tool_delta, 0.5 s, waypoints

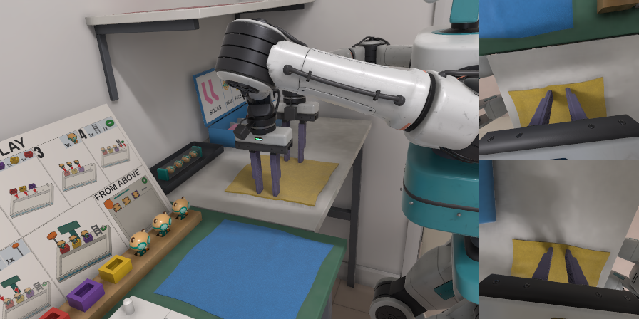R 128 442 1003, -4 100 -8, 90 0 -44, 31. L 37 442 817, 4 100 8, -90 0 44, 33. Base. Camera 459, -3 40 92, 100 8 0

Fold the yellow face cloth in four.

R501503503501501500480 L500497503500500500480 B500500500
